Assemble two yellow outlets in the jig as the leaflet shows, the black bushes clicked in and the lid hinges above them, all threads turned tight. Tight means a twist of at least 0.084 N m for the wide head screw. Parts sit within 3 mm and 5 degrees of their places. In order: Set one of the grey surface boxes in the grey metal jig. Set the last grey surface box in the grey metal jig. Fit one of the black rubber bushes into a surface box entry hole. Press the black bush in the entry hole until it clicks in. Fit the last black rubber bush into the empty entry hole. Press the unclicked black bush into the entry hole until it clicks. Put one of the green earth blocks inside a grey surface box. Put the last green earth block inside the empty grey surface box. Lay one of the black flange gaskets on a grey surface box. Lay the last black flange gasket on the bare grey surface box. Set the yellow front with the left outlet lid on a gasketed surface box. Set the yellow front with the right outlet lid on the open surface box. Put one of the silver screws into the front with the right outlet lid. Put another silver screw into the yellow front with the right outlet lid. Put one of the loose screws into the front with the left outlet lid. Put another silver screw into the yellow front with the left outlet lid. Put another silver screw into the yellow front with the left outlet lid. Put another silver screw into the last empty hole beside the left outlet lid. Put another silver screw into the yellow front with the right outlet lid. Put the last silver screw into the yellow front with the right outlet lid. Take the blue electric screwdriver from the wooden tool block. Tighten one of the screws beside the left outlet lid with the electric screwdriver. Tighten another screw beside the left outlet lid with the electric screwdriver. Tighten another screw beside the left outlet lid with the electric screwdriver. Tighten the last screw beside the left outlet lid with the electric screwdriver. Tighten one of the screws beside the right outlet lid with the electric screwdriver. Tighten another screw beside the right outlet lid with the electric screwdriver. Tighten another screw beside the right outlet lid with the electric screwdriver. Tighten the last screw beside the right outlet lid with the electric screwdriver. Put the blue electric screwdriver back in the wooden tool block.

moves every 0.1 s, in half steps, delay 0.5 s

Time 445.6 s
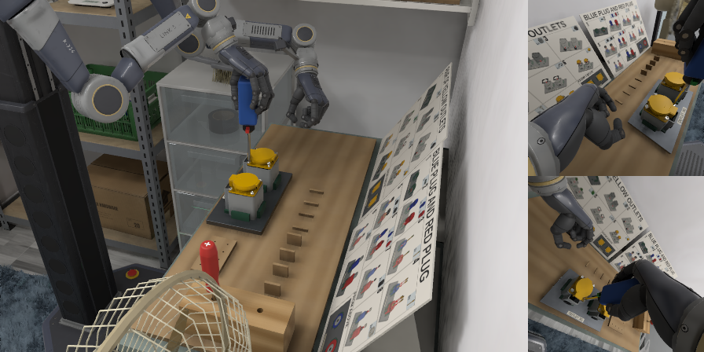C534 R492625512494598480595499469038t511519624i520570625m504574625r487576621l472567609e418606479 L521651534461587469438500578006t518468607i518438608m506456574r490460566l478461559e451606579

R495512497501506502500t519526495r500496500
Rt520528494i499495499
Rt521529493m499491498l501500500
Ri499494499r500495499
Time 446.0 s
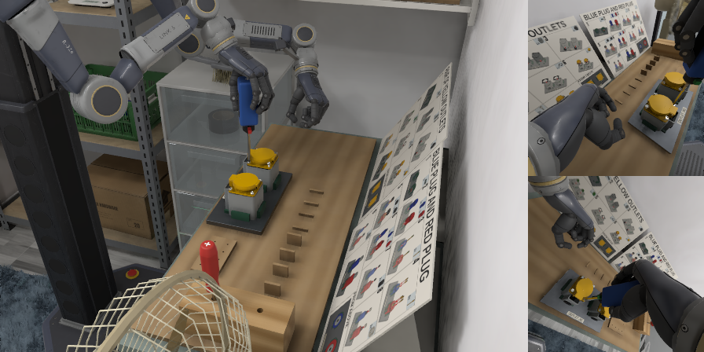C534 R492625512495598479596499471039t506517624i521568624m505574625r487577621l472567609e417606479 L521651534461587469438500578006t518468607i518438608m506456574r490460566l478461559e451606579

Rm498490498
hold
R497508497
R495504497501504502500
R494500496502492499500
R492498496502478499500t519527494i499495499m498491498r500496500
R491496499500472500500t517526494
R493496498500470500500t514524495
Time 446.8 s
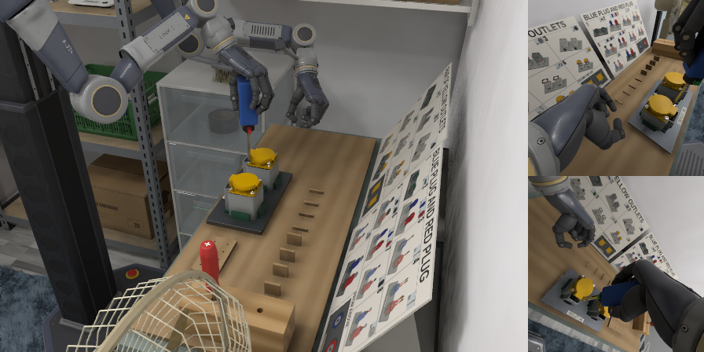C534 R492625512494598479596499471039t507518624i520568625m505575625r487577621l472567609e418606479 L521651534461587469438500578006t518468607i518438608m506456574r490460566l478461559e451606579

R494496500501468497500t511523495r501496499
R494496500501470497500t509522495m500492498
R493494498501470497500t507520495i500491498
R495494497501468497500
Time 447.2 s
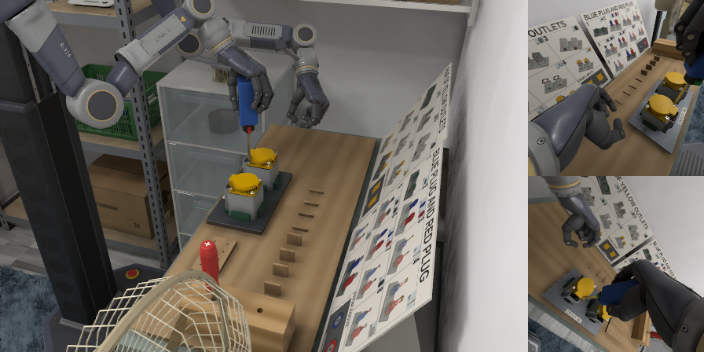C534 R491625512497598479599500488039t514519625i520570625m504575625r487576621l472567609e414608476 L521651534461587469438500578006t518468607i518438608m506456574r490460566l478461559e450606579

R495494497499470498500t502520495i500489498
R495494497499474498500t499522495i500487497
R496496499499482498500t496523495i500486497m501493498
R496498499501490497500t495522495r500499500
